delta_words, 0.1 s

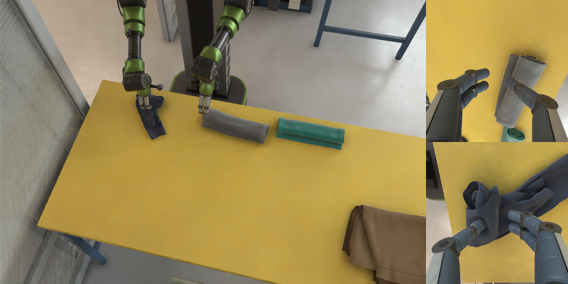R -332 1475 1001, 0 100 -3, -10 -3 -99, 35, tips 0 -27 145, 12 26 146, -12 25 146. L -73 1386 899, -9 93 -36, 22 37 90, 26, tips 0 22 146, 12 -20 147, -12 -21 147. Base. Camera 2328, -3 88 47, 100 3 0

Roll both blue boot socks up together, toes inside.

R right 1 up 6 away 2 tipaway 0 close 1t500500500i500501500m500500500 L right 0 close 1t500500500i500500500m500500500 B500500500
